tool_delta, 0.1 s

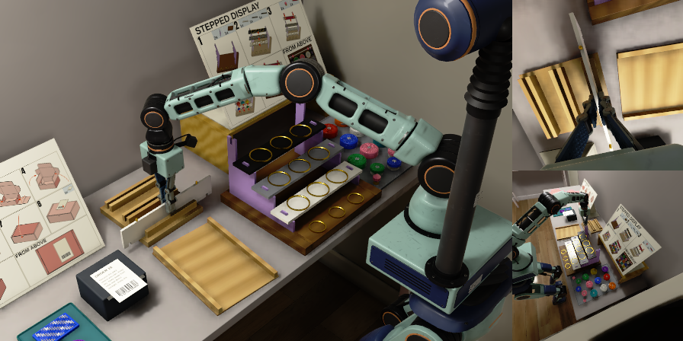R -238 1133 1345, 1 100 0, 73 0 -69, 5. Base. Camera 1206, -1 61 79, 100 1 0

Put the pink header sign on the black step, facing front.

R500500491500500500495
